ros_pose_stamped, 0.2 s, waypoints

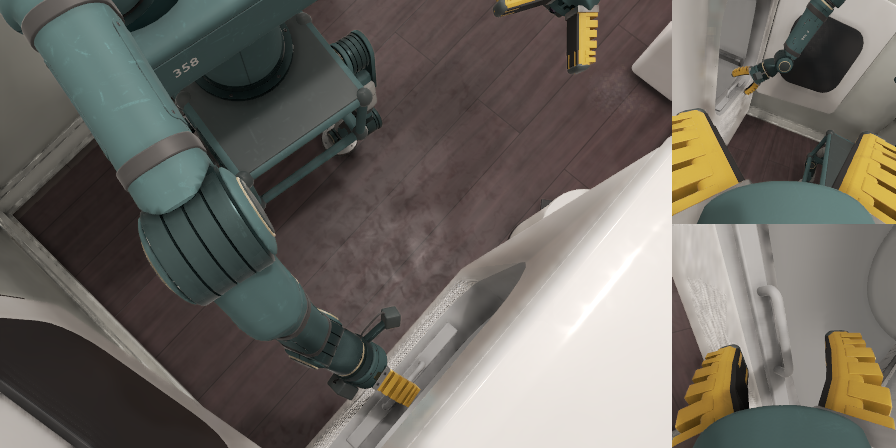R 655 -129 500, 63 31 -72, 72 14 68, 61. L 403 272 767, 28 -94 -19, -93 -32 20, 87. Camera 560 -169 1435, -17 12 -98, 59 80 0
right_pose: {position: {x: 0.6545, y: -0.1290, z: 0.5003}, orientation: {x: 0.564, y: 0.735, z: 0.337, w: 0.167}}
right_gripper: {position: 0.0606}
left_pose: {position: {x: 0.4031, y: 0.2725, z: 0.7665}, orientation: {x: 0.662, y: -0.395, z: 0.470, w: 0.429}}
left_gripper: {position: 0.0870}

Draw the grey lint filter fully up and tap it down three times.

right_pose: {position: {x: 0.6205, y: -0.1448, z: 0.5393}, orientation: {x: 0.564, y: 0.735, z: 0.337, w: 0.167}}
right_gripper: {position: 0.0870}
left_pose: {position: {x: 0.4032, y: 0.2724, z: 0.7665}, orientation: {x: 0.663, y: -0.395, z: 0.470, w: 0.429}}
